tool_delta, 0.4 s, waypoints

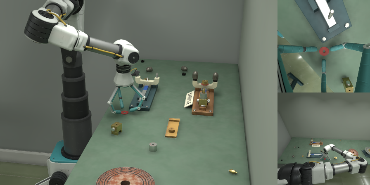R -65 807 1610, 0 100 0, 32 0 -95, 45, tips 0 -29 168, 25 14 168, -25 14 167. Base. Camera 795, 0 40 92, 100 1 0

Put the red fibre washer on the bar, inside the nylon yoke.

R501500509500500500501t500500499i500500500m500500499 B500500500
